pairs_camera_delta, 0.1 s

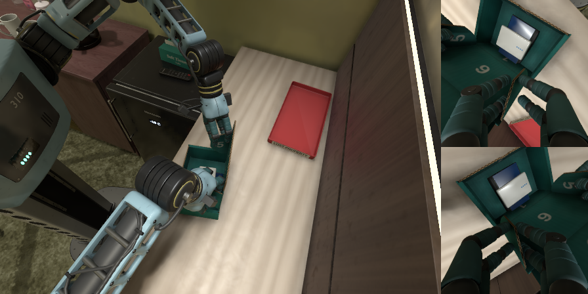R -28 109 530, 24 25 94, 56 -82 7, 5, tips 19 -13 130, 19 9 129, -19 11 130, -19 -8 130. L -4 -27 619, 14 80 58, -33 -52 79, 10, tips 18 13 131, 19 -13 131, -19 -14 131, -19 13 131. Base. Camera 1534, 4 -54 -84

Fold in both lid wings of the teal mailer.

R: position x=-1 y=+0 z=+0 rotation rx=+0.3 ry=-0.2 rz=-0.4 grip=+2 thumb thumb_x=+0 thumb_y=+0 thumb_z=+0 index index_x=+0 index_y=+1 index_z=+1 middle middle_x=+0 middle_y=-3 middle_z=-1 ring ring_x=+0 ring_y=-1 ring_z=+0 | L: position x=+0 y=+0 z=+0 rotation rx=-0.2 ry=+0.4 rz=+0.3 grip=-3 thumb thumb_x=+0 thumb_y=-3 thumb_z=-1 index index_x=+0 index_y=-1 index_z=+0 middle middle_x=+0 middle_y=+2 middle_z=+0 | base forward=+0 left=+0 turn_left=+0.0
